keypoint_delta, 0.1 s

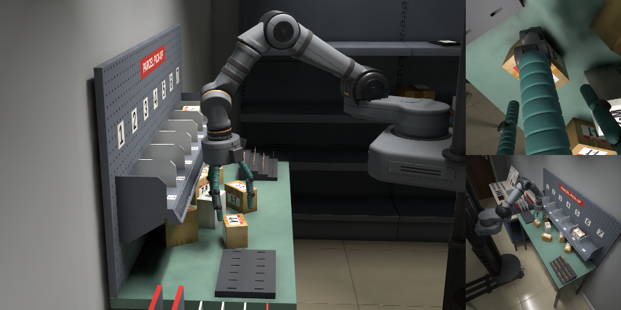R -15 610 1541, 10 99 1, -98 10 -15, 102. Camera 706, 0 29 96, 100 1 0

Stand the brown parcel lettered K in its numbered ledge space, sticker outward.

R500512499499500501499500500
